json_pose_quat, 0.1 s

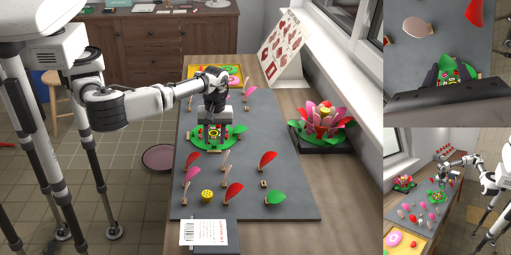R 660 -79 76, -1 -7 -100, -100 -1 1, 42. Base. Camera 628 -945 733, -4 82 -57, 100 3 -3
{"arm": {"position": [0.660, -0.079, 0.076], "rotation": [0.026, 0.712, -0.702, 0.021], "gripper": 0.042}, "base": [0.000, 0.000, 0.000]}

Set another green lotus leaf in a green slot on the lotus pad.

{"arm": {"position": [0.660, -0.074, 0.072], "rotation": [0.026, 0.715, -0.698, 0.021], "gripper": 0.039}}
